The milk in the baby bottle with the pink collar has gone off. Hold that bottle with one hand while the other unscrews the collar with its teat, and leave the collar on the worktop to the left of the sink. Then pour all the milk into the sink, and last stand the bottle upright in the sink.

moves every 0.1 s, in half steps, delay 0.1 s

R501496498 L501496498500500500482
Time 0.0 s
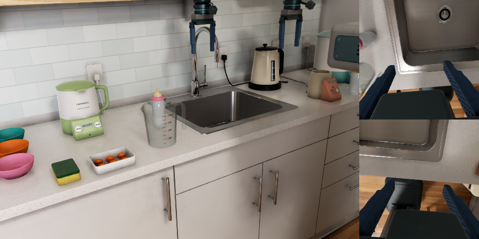C521 R611551578500600500586500551080e624488556 L523551569500600500585500552080e535488547

R483496494501496504500 L504496489503508499500
R456496485501490509500 L506496475507520498500
R425494477503484516500 L510496457513532500500
R400492472505480523500 L515494442516544501500
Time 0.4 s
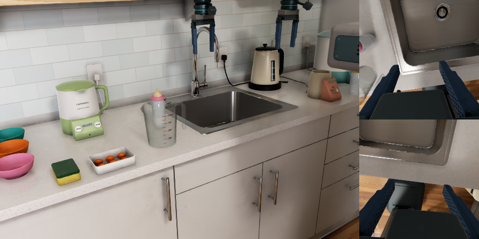C521 R605551576496600500583503556080e622488555 L523551566501600503590497543062e535488544

R386490468506476525500 L517492436519552500500
R381486466508474526500 L516492434520554503500
R382484468510476527500 L516490434520552505500
R382480468510476527500 L516488434519552506500
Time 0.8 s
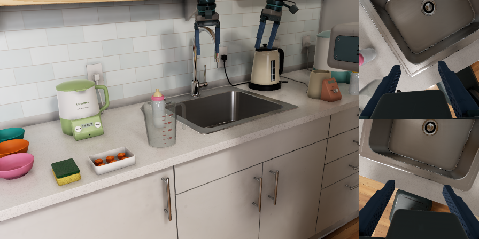C521 R576549569475597504568515572080e608488547 L527550550504598519600496501062e539488518

R384478467510476527500 L517488436520552509500
R384476467513476525500 L518486434520552509500
R384472467514476526500 L517484432521550511500
R384470467514476526500 L516484434521550513500
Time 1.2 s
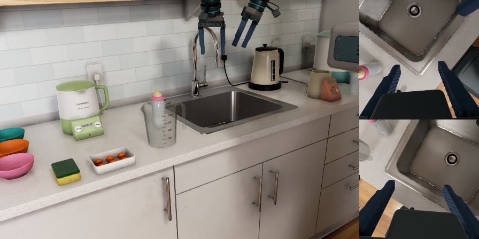C521 R554545563459591505553519583080e599488542 L530548538507595530594504467062e541488503

R389468467515478524500 L518484434520550515500
R386466468517478525500 L518482434522550516500
R389464467517480525500 L517480432523550518500
R391462467519480525500 L517480432523548520500
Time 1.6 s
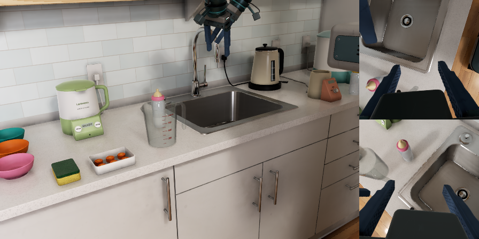C521 R525538555440580507533516593080e583488534 L534544522510589544571525434062e546488477

R391458467519480525500 L517478432522548522500
R391456467521482526500 L517478432524546523500
R403460469520484522500 L517478438522540522500
R422466474516488516500 L515480448517534518500
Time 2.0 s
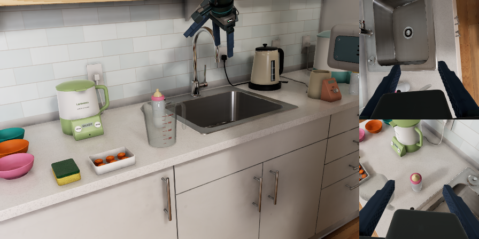C521 R504531549427568509519507598080e572488530 L536540509512583554545545422062e549488462

R445472481511492512500 L510484463512524515500
R464480488508494509500 L506490475509516511500
R484486492504496506500 L507494485504510506500
R497492497 L504496493501504503500
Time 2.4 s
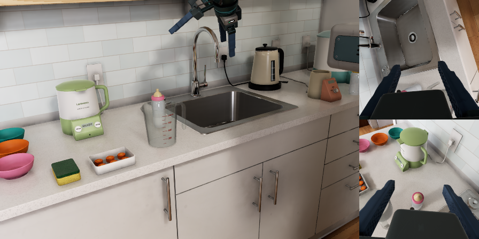C521 R492527545422561510512500599080e563488526 L538538502513579560526555421062e551488451

R503494499
hold
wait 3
L507496498
hold
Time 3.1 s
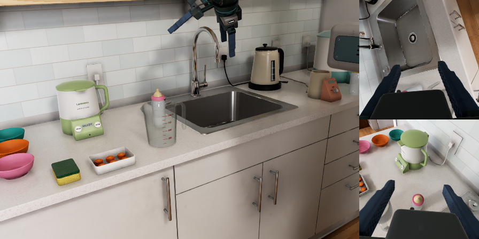C521 R492526545421561509512500599080e563488526 L538538502513579560526555421062e551488451

hold
hold
R503498499 L503498499500500500500
R503502499e500506500 L503504499e500506500
R503510499e501514498 L503512499e500514500
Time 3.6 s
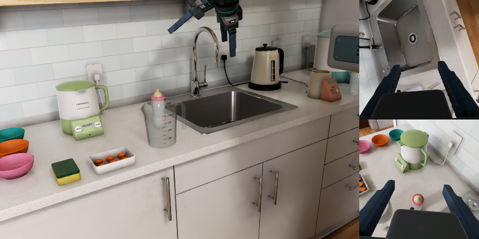C521 R492527545421561509512500599080e563488526 L539538502513579560526555421062e552488451

R504520499e503524499 L503520499e501524498
R504528499e503532499 L503528499e501532498
R503534499e501538498 L503536499e501538498
R503540499e498542499 L503542499e502542501
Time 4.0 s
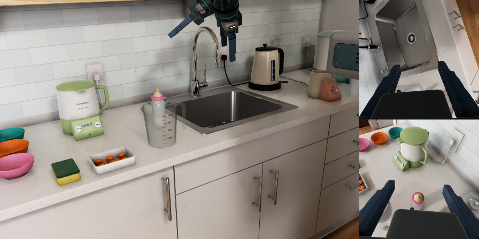C521 R492531545421561509512500599080e563493526 L539542502513579560526555421062e552493451

R503548499e496544499 L503548499e501544503
R503552499e496544501 L504552499e503544505
R503552499501500503500e496544501 L504554499e503544505
R504546499e500544500 L503550497e500544500
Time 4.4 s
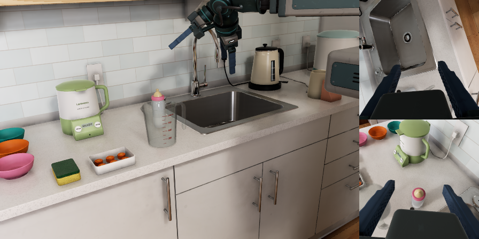C521 R492543545422562509512500599080e562505526 L539554502513580558525554420062e552505452

R503546497e500544500 L503548497e500544500
R503546499e500544500 L503548499e500544500
R503546499e500544500 L503548499e500544500
R504546499e500544500 L503546499e500544500
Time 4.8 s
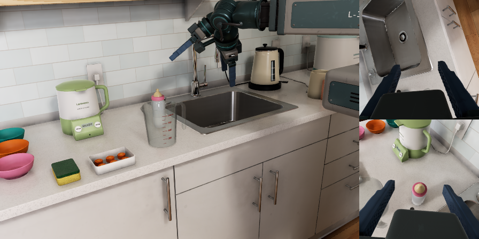C521 R492552545422562510512500599080e562512526 L539563502513580558525554420062e552512452

R504546499e500544500 L503548499e500544500
R503546499e499544502 L503548499e499544502
R503546499e497544501 L503548499e499544502
R503546499e497544501 L503548499e500544500
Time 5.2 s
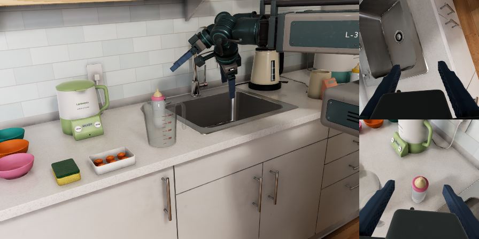C521 R492563545422562510512500599080e562525526 L539574502513580558525554420062e552525451

R503546499e497544501 L503548499e499544502
R503546499e497544501 L503548499e499544502
R503546499e497544501 L503548499e500544500
R503546499e499544502 L503548499e500544500
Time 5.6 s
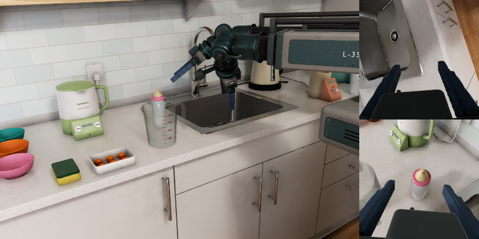C521 R492572545422562510512500599080e562532526 L539583502513580558525554420062e552532451

R503548499e497544501 L503550499e501544503
R503546499e499544502 L503548499e500544500
R503548499e499544502 L503548499e500544500
R503548499e499544502 L503548499e500544500
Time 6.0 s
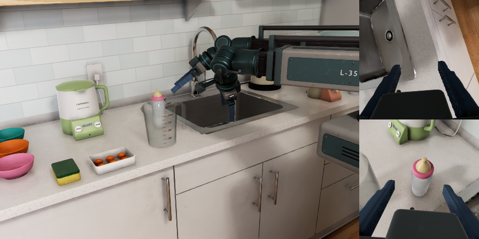C521 R492583545422562510512500599080e562545526 L539594502513580558525554420062e552545451

R503546499e500544500 L503548499e500544500
R503546499e500544500 L503548499e500544500
R503546499e500544500 L503548499e499544502
R503546499e500544500 L503548499e500544500
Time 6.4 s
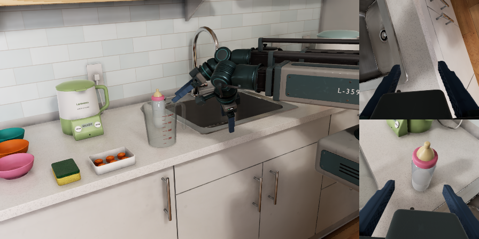C521 R492592545422562510512500599080e562552526 L539603502513580558525554420062e552552451

R503542499e502544501 L503544499e500544500
R503538499e504544501 L503540499e499544496
R504530499e504540499 L503532499e499540496
R503520499e502526501 L503522499e501526498
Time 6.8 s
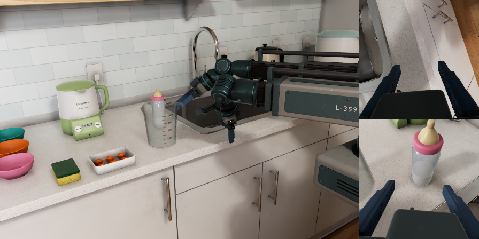C521 R492602545421561510512500599080e563564526 L539613502513579559526555421062e552564451

R503510499e500514500 L503510499e500514500
R503502499 L503502499
hold
hold
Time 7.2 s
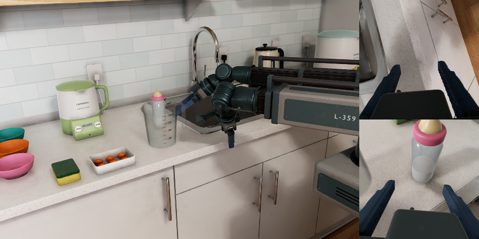C521 R492605545421561510512500599080e563566526 L539616502513579560526555421062e552566451

hold
R488498504
R474498508
R458498511
R449496514
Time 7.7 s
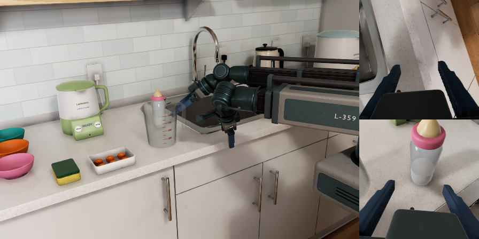C521 R488605546421561510512500599080e557566528 L539616502513579560526555421062e552566451

R443496512
R444496509
R454496504
R470496502
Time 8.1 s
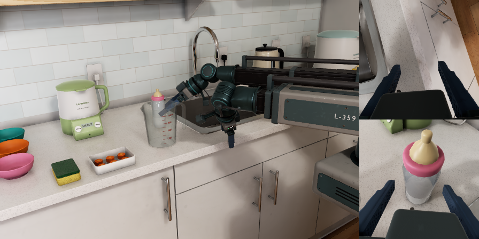C521 R477605549421561510512500599080e548566530 L539616502513579560526555421062e552566451

R485496501
hold
hold
hold
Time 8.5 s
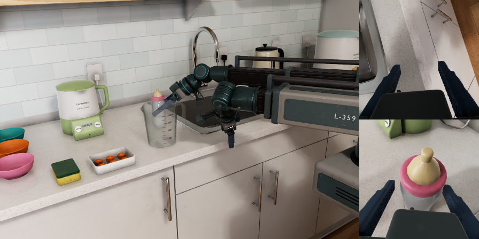C521 R472605549421561510512500599080e543566531 L539616502513579560526555421062e552566451

hold
R504496499
hold
R505496497
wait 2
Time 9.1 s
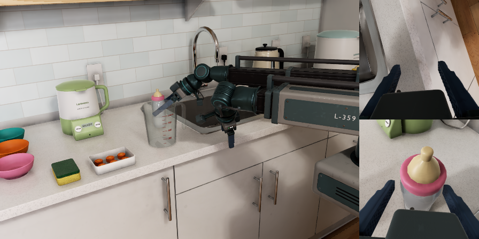C521 R472605549421561510512500599080e544566530 L539616502513579560526555421062e552566451

hold
R504496501500500500493
hold
hold
hold
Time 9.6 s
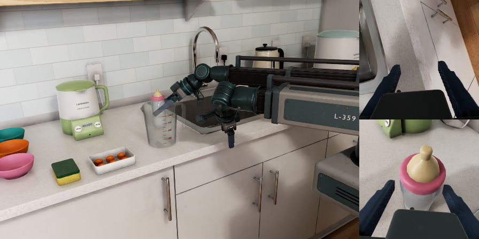C521 R473605549421561510512500599077e544566531 L539616502513579560526555421062e552566451

R503496499499500502493
hold
R503496499502500501493
hold
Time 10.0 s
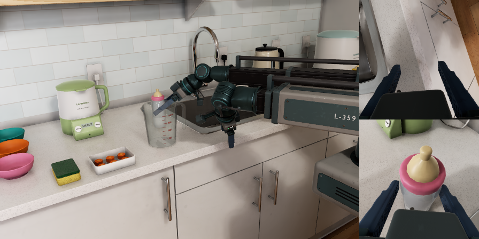C521 R473604549421561510512500599060e544566531 L539616502513579560526555421062e552566451

R503496499500500500493
hold
R503496499500500500493
hold
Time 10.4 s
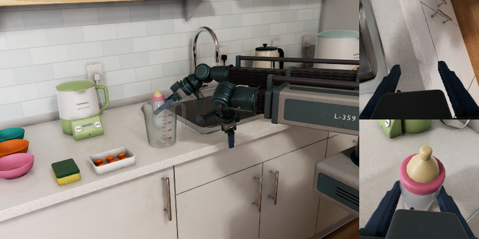C521 R473604549421561510512500599054e544566530 L539616502513579560526555421062e552566451

hold
hold
hold
hold
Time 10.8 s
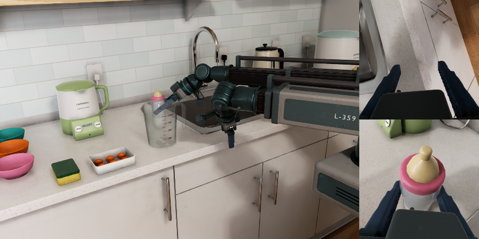C521 R473604549421561510512500599054e544566530 L539616502513579560526555421062e552566451

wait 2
R502488501e501494503 L502490501e500494500
R502474501e501478503 L502474501e500478500
R504456499e502464501 L503458499e501464498
R505446497e504456499 L503448497e501456498
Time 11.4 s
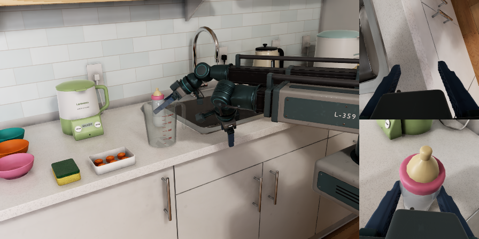C521 R472603550421561510512500599054e544564531 L539614502513579560526555421062e552564451

R503448499e502454501 L503450499e501454498
R502458501e499462502 L502460501e499462502
R503476499e499480502 L502476501e500480500
R503490499 L503492499
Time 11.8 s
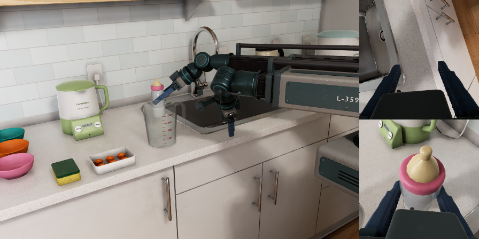C521 R473593549421561510512500599054e544555531 L539604502513579560526555421062e552555451

hold
hold
hold
R528500516510494497500 L500494519503510503500
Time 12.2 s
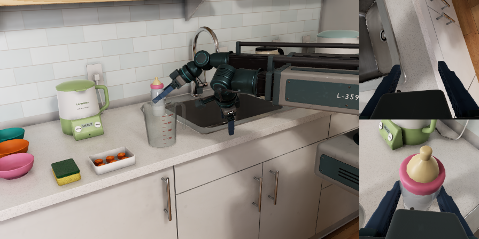C521 R473592549421561510512500599054e544554531 L539604502513579560526555421062e552554451

R556506534522488491500 L496492543506522508500
R583514554532482486500 L491490569509532511500
R599518563539476479500 L491486583512538515500
R608526566538472475500 L488486591514542513500
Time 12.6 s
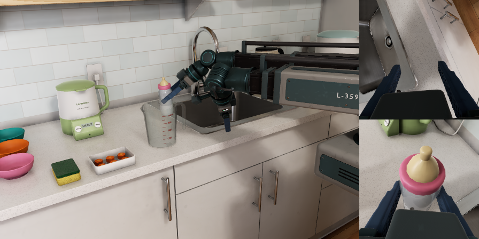C521 R486595558425565513501481598054e556554537 L537603513519577560507560421062e544554462

R610534561532472469500 L488486593513542511500
R609546547524470462500 L485486594511538506500
R607552538513470454500 L485486594508534501500
R599552525503472453500 L484486585505528497500
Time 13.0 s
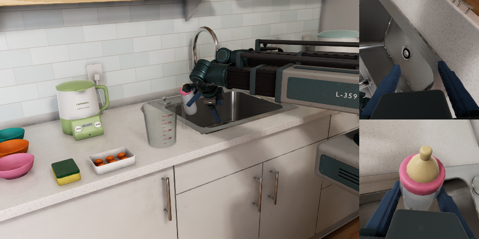C521 R509604570441579513472464589054e567554547 L533601533532574559480567428062e531554483

R594546515497474453500 L483488576504524495500
R589538507493474453500 L484488573502522494500
R583528503490476454500 L485488571500518494500
R570516498490478461500 L490490562500516494500
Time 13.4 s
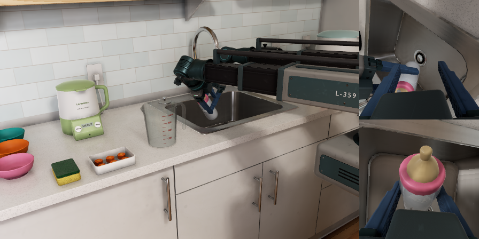C521 R529614574470595501445481581054e567554557 L529599551545571554470569434062e518554502

R554508495491482470500 L494490549500512494500
R535502495492486480500 L499492534499508496500
R522498497496490488500 L501492523501506498500
R511496498498496493500 L502494513
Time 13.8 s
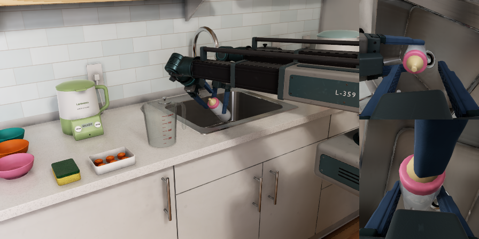C521 R539616573489599493433498574054e565554561 L528598561553570549467570436062e512554512

R505496497
R503496499500500500500
hold
hold
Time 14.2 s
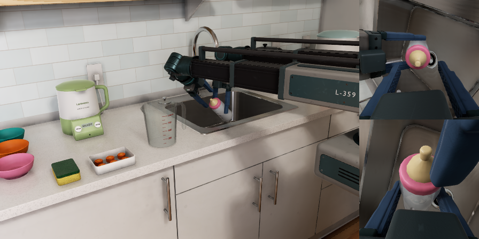C521 R540616573492599492432500573054e564554561 L528598562553569549467570437062e512554513

hold
R501496498 L501496498
hold
R501496498 L501496498
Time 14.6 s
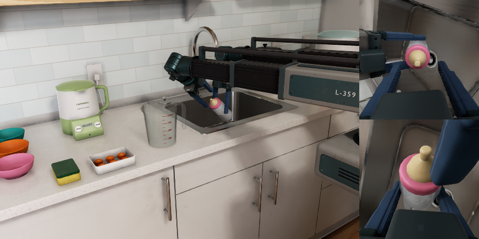C521 R540616573491599492432500573054e564554561 L528598562553569549467570437062e512554513

hold
hold
hold
R497496495499500502500 L509498499499502502500
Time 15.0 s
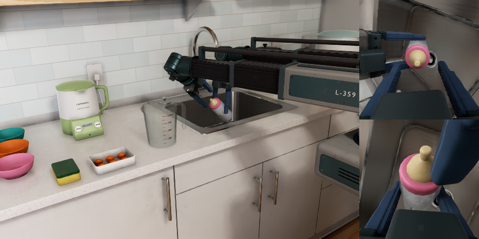C521 R540616573491599492432500573054e564554561 L527598562553569549467570437062e512554513

R494494492497500503500 L515502499499502504500
R487492487494500506500 L515510501496502507500
R483492482492500510500 L509514503492502510500
R483492482492500510500 L506514502492502510500
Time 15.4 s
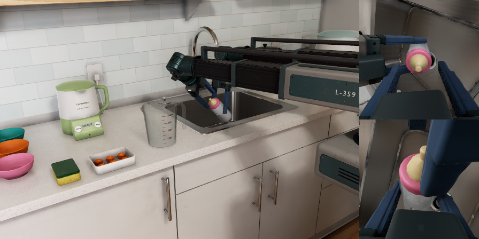C521 R538616571488599489432500573054e564554561 L530600562551573546463567435062e516554515

R485490482493500508500 L504512501495502509500
R489492488494500506500 L503508499496502507500
R494494492 L503504499498500506500
R499494496
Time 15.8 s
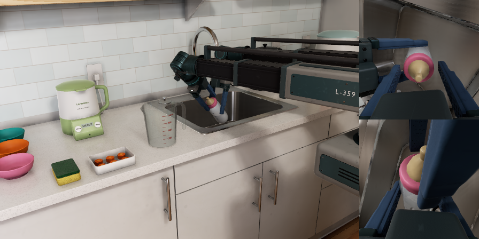C521 R534615568483597484432500573054e564554561 L530603562547577543458562433062e518554517

R501494498499500502500 L501498498
hold
hold
L503496499500500500460
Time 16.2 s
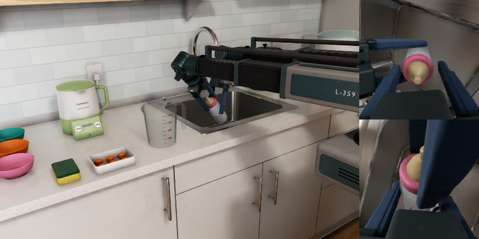C521 R534615568482597483432500573054e564554561 L530603562546578543458561433062e518554517

L503496499500500500460
L503496499500500500460
hold
hold
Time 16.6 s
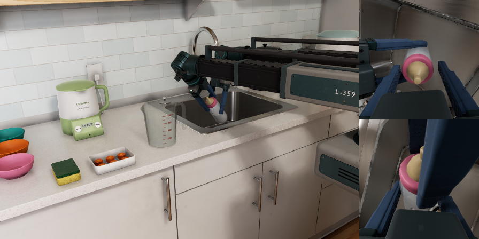C521 R534615568482597483432500573054e564554561 L530603562546578543458561433062e518554517

L503496499500500500460
R503496499 L501498498499500502490
L501498498499500502490
L501498498500500500490
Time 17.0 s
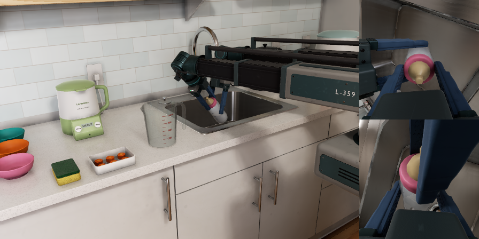C521 R534615568482597484432500573054e564554561 L530603562546578543458562433050e518554517

hold
hold
hold
hold
